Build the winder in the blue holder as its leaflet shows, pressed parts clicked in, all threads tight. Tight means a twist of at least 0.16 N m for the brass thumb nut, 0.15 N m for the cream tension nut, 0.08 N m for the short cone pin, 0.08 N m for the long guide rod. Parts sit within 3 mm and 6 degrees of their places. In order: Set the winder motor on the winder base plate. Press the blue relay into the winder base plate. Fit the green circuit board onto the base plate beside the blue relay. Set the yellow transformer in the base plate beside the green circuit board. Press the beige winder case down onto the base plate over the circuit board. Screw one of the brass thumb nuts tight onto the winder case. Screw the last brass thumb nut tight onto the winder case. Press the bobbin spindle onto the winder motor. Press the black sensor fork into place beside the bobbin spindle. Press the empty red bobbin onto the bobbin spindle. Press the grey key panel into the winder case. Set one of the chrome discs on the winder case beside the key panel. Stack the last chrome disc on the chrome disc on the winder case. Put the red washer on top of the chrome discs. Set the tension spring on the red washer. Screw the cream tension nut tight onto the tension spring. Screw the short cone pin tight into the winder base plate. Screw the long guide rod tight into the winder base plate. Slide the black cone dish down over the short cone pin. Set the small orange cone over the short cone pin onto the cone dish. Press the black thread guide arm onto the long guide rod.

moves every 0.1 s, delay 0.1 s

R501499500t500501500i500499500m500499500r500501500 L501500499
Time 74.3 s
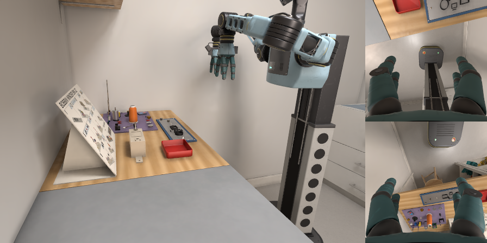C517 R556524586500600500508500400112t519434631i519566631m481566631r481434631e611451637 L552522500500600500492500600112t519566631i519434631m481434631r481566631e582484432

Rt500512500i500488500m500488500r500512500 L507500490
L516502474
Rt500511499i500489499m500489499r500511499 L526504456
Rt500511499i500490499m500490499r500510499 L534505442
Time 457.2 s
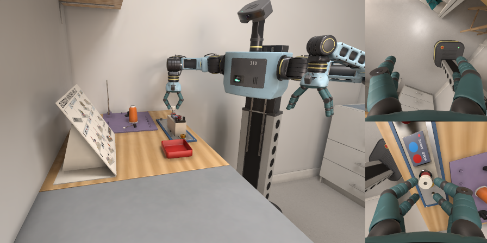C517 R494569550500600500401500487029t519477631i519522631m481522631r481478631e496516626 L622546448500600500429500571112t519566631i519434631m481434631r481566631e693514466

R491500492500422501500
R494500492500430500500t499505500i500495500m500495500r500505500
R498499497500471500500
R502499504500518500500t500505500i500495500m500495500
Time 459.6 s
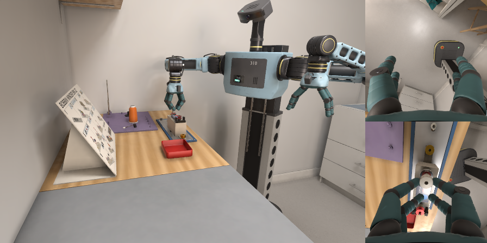C517 R497569541500600500590500544020t519482631i519518631m481512630r481488629e492517618 L622546448500600500429500571112t519566631i519434631m481434631r481566631e693514466

Rt500503499i500493498m500501500r500499500
Rt500502500i500495499m500503501r500497501
Rt500501500i500496499m500504501r500496501
hold
Ri500497499m500503501r500497501
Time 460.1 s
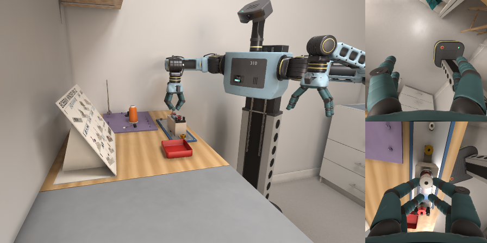C517 R497569541500600500591500542020t518482631i519518631m481512630r481488629e492517618 L623546448500600500429500571112t519566631i519434631m481434631r481566631e693514466

hold
Rt500507497i500486495m500492497r500508497
Rt500516493i500473487m500478489r500522489
Rt500525487i500461476m500467479r500533479
Ri500461474
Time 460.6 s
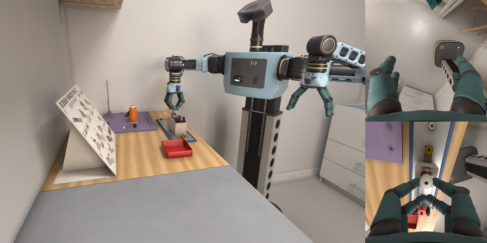C517 R497569541500600500591500542018t518484630i519518631m481507627r481493627e492517618 L622547448500600500429500571112t519566631i519434631m481434631r481566631e693514466

R501499500t500525488i500461475m500475483r500525483
Rt500524489i500462477r500524484
Rm500476484
Ri500463477
Rt500523489i500463478m500477485r500523485
Ri500464478
R501499500500502500500t500522490i500464479m500478486r500522486
R500499500500508500500
R499498500500515500500
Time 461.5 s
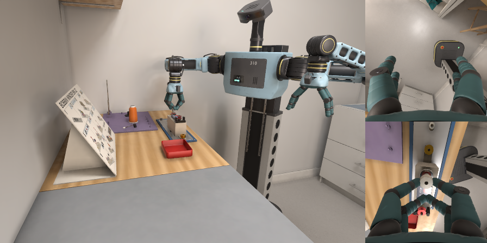C517 R497569541500600500591500542016t518484630i519517631m481505627r481495627e492517618 L622546449500600500429500571112t519566631i519434631m481434631r481566631e693514466

R498498499500520500500
R498498499500523500500e499496499
R498499500500524500500t500522490i500465480m500479487r500521487
R498499500500524500500
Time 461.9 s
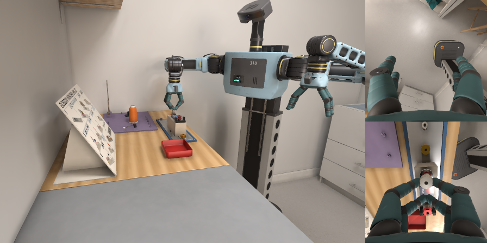C517 R496569541500600500597500524016t518484630i519517631m481505627r481495627e491517617 L622546448500600500429500571112t519566631i519434631m481434631r481566631e693514466

R497499500500523500500
R497498500500523500500
R497498500500523500500
R497499501500524500500
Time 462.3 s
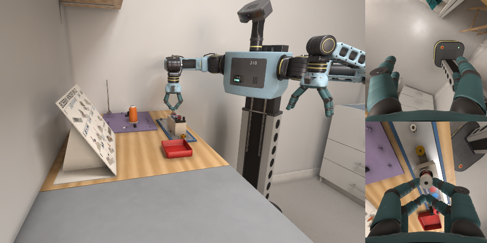C517 R495569541500600500600500498016t518484630i519517631m481505627r481495627e491516617 L622546449500600500429500571112t519566631i519434631m481434631r481566631e693514467

R497499501500524500500t500521490i500466480m500480487r500520487
R498499501500524500500
R498499501500523500500
R498499501500523500500
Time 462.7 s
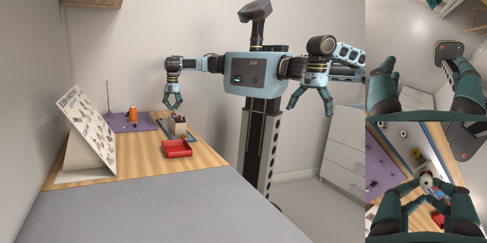C517 R493569541500600499596500471017t518484630i519517631m481505627r481495627e492516618 L622546448500600500429500571112t519566631i519434631m481434631r481566631e693514467

R498498502500523500500
R498498502500524500500
R498499502500524500500
R498499502500524500500
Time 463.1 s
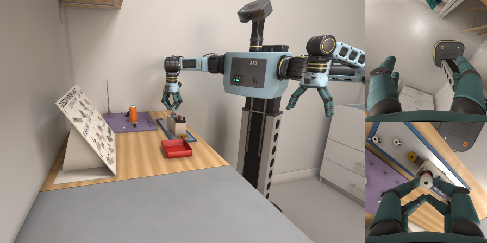C517 R492569541500600499585500447017t518484630i519517631m481505627r481495627e492516618 L622546449500600500429500571112t519566631i519434631m481434631r481566631e693514467

R498499502500523500500
R498498502500522500500
R499498502500516499500
hold
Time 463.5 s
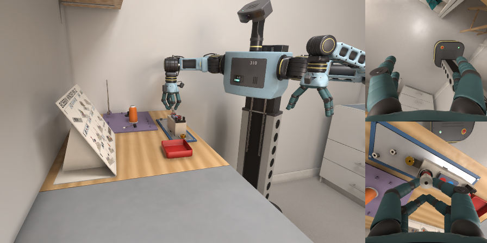C517 R491569542500600499568500427017t518484630i519517631m481505627r481495627e492516619 L622546449500600500429500571112t519566631i519434631m481434631r481566631e693514467

hold
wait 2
Rt500511496i500481492m500489494r500511494
Rt501500500i500499500m500499500r500499500
Rt500498500i500502500m500502500r500498500
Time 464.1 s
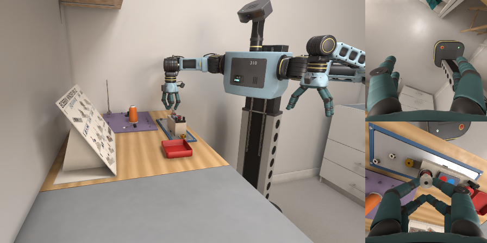C517 R491569543501600499562499422017t518484630i519517631m481505627r481495627e492516619 L622546449500600500429500571112t519566631i519434631m481434631r481566631e693514467

Rt500496500i500504500m500504500r500496500
Rt500493500i500508500m500512502r500489502
Rt500492500m500514503r500486503
Rt500496500i500504500m500513503r500487503
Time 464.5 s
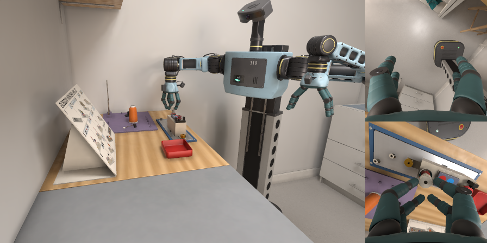C517 R491569542501600499562499422030t518477631i519523631m481513628r481487628e492516619 L622547448500600500429500571112t519566631i519434631m481434631r481566631e693514467

Rm500509502r500491502
Rm500506501
Rr500497501
hold
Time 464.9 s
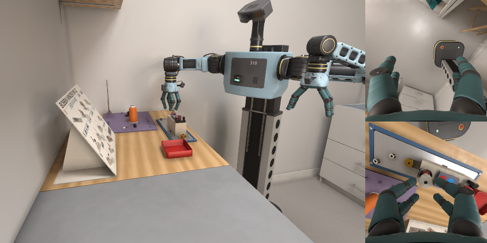C517 R491569542501600499562499422035t518474631i519525631m481524631r481476631e492516619 L622547448500600500429500571112t519566631i519434631m481434631r481566631e693514467

hold
R502501499500484501500t500502499i500496499m500497499r500503499
R505501498501468501500t500508498i500487497m500488497r500513497
R507501497501454501500t500503500i500495499m500496499r500505499
R508500497501450501500t500508498i500487496m500487496r500513496e497497495
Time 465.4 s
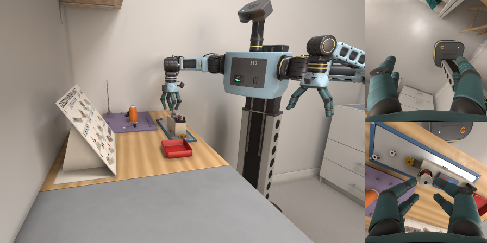C517 R492569542500600500572500431028t518477630i519521630m481521630r481479630e492517619 L622546448500600500429500571112t519566631i519434631m481434631r481566631e693514467

R508500498500449500500t500497502i500506502m500505502r500494502
R508499500500451500500t500497501i500507502
R506499501500465500500t500496502i500508502
R503499501500480500500t500498500i500503500
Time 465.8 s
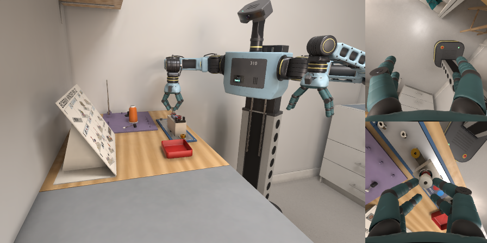C517 R494569541500600500598500481027t518478631i519521631m481519630r481481630e491516617 L623547448500600500429500571112t519566631i519434631m481434631r481566631e693514466

Rr500498500
Ri500499500m500501500
Rt500501500i500499500
R501500501
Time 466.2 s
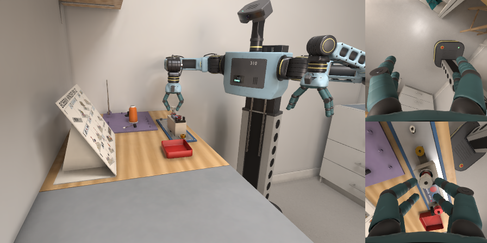C517 R495569541500600500600500498031t518477631i519524631m481523631r481477631e491516617 L622547448500600500429500571112t519566631i519434631m481434631r481566631e693514466

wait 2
Rt500505500i500495500m500495500r500505500
hold
Rt500505500i500495500m500495500r500505500
Ri500495500m500495500r500505500
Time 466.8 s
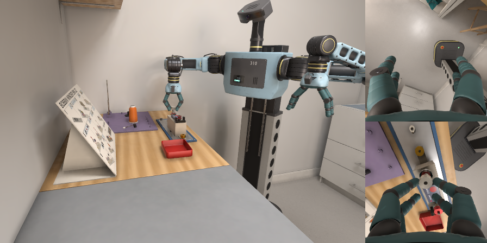C517 R495569541500600500600500498023t518481631i519520631m481519631r481481631e491516617 L622547448500600500429500571112t519566631i519434631m481434631r481566631e693514466

Rt500499500i500495500m500495500r500505500
Rt500507498i500490497m500491497r500510497
Rt500520491i500472486m500474486r500526486
Rt500530483i500460472m500463473r500537473
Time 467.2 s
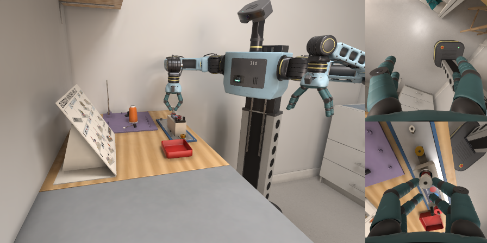C517 R495569541500600500600500498019t518482631i519517631m481512630r481489630e491516617 L623547448500600500429500571112t519566631i519434631m481434631r481566631e693514466

Rt500528485i500461474m500471479r500528479
Rt500525487i500463476m500476483r500524483
Rm500477484r500523484
Ri500464477
Rt501524488
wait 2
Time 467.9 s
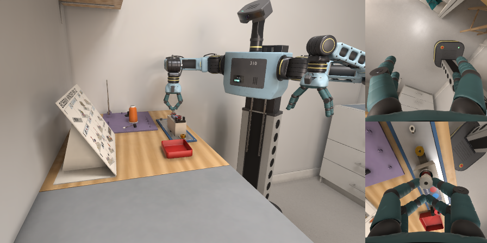C517 R495569541500600500600500498016t518484630i519516631m481505626r481495626e491516617 L622546448500600500429500571112t519566631i519434631m481434631r481566631e693514466

hold
hold
R501498501
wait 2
R500498501500508500500
R499497502500515500500
R498497502500520500500
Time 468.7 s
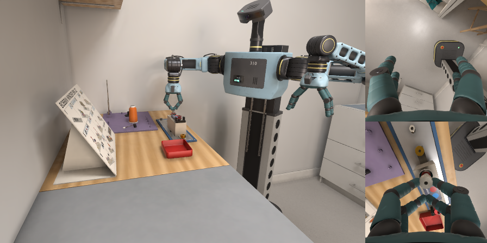C517 R495569541500600500600500497016t519484630i519516631m481505626r481495626e491516617 L622546448500600500429500571112t519566631i519434631m481434631r481566631e693514466

R498497502500522500500
R498498502500522501500
R498498502500522501500
R498498502500522500500
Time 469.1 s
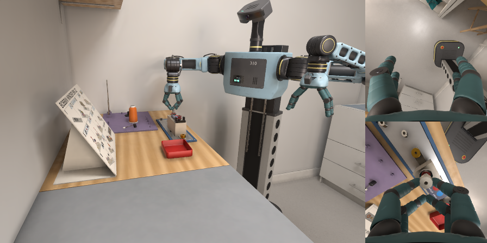C517 R494569541500600500597500474016t519484630i519516631m481505626r481495626e492516618 L622547448500600500429500571112t519566631i519434631m481434631r481566631e693514467

R498497503500523500500
R498497503500523500500
R498498503500523500500
R498498503500522500500
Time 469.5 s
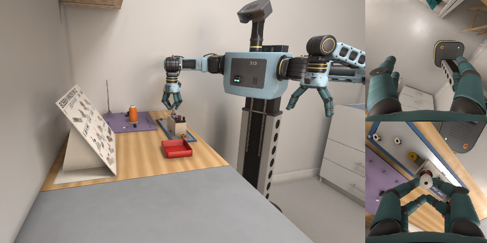C517 R493569541500600500587500451016t519484630i519516631m481505626r481495626e492516618 L622547448500600500429500571112t519566631i519434631m481434631r481566631e693514467

R498498503500522500500
R499498503500522500500
R499498503501521500500
R499498503501516500500
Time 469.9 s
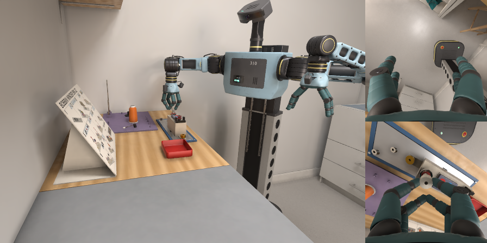C517 R492569542500600499572500431016t518484630i519516631m481505626r481495626e492516619 L622546448500600500429500571112t519566631i519434631m481434631r481566631e693514467

hold
hold
R501499501500499500500
Rt500523489m500478485r500522485
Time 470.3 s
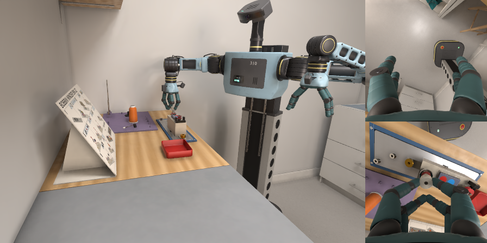C517 R491569542500600500562500422016t518484630i519516631m481505626r481495626e492517619 L622547448500600500429500571112t519566631i519434631m481434631r481566631e693514467

hold
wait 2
Rt501517493i500473485m500484490r500516490
Rt500505499i500492497m500495498r500505498
Rt500499500i500501500m500501500r500499500
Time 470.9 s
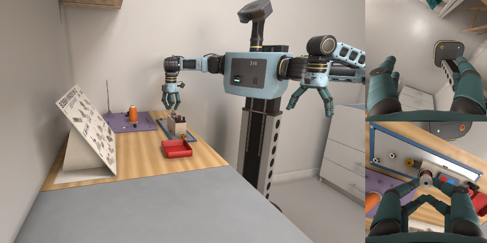C517 R491569542500600500564500423017t518483630i519517631m481505626r481495627e492517619 L622547448500600500429500571112t519566631i519434631m481434631r481566631e693514466

Rt500497500i500503500m500503500r500497500
Rt500495500i500505500m500506501r500494501
Rt501491500i500508499m500513502r500487502
Rt501493500i500506500m500514503r500486503
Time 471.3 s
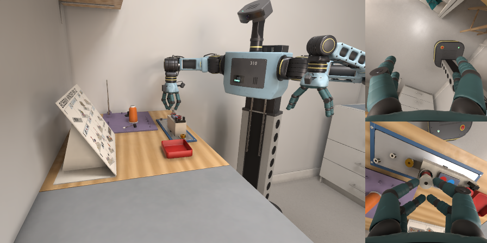C517 R491569543500600500563500423026t518479631i519521631m481510627r481490627e492517619 L622547448500600500429500571112t519566631i519434631m481434631r481566631e693514466

Rt501498500m500512503r500488503
Ri500501500m500508502r500492502
hold
hold
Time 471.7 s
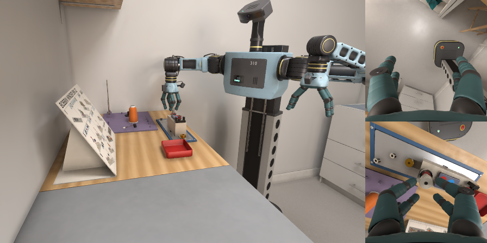C517 R491569543500600500563500423034t519475631i519525631m481523630r481477631e492517619 L622547448500600500429500571112t519566631i519434631m481434631r481566631e693514466

R503500499500484500500i500499500m500500501r500501500
R504500497500468500500t500504499i500492498m500492498r500508498
R506499496500455500500t500502500i500498500m500499500r500501500
R507499496500451500500t500506499i500490498m500490498r500509498
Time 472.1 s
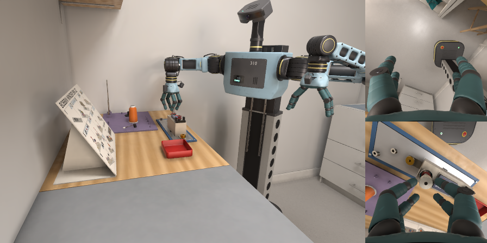C517 R492569542500600500578500437029t519477630i519522630m481521630r481479630e492517619 L622547448500600500429500571112t519566631i519434631m481434631r481566631e693514466

R508499498500450500500t500499501i500502501m500503501r500497501
R508500499499452500500
R506500500499466500500
R504500501500481500500
